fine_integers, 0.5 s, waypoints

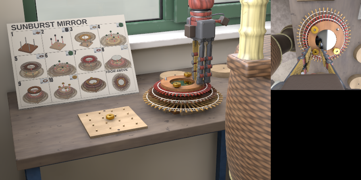R 419 96 110, 0 0 -100, 99 12 0, 33. Camera -647 569 474, 92 -23 -33, -25 -97 -3
41854,9637,10989,20841,23492,-80,3345

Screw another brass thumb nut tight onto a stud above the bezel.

41829,9665,10938,5452,30938,-92,3348
